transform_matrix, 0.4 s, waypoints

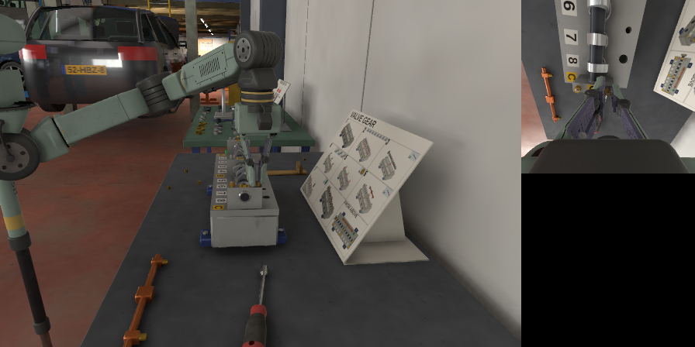R 777 -121 179, 0 0 -100, 99 12 0, 9. Base. Camera 729 -797 418, 8 94 -33, 100 -8 2
matrix: -0.115 0.993 0.003 0.777 0.993 0.115 -0.004 -0.121 -0.004 0.002 -1.000 0.179; gripper: 0.009
base: 0.000 0.000 0.000

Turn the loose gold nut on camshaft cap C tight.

matrix: 0.733 0.680 0.002 0.782 0.680 -0.733 -0.003 -0.123 -0.001 0.004 -1.000 0.179; gripper: 0.000
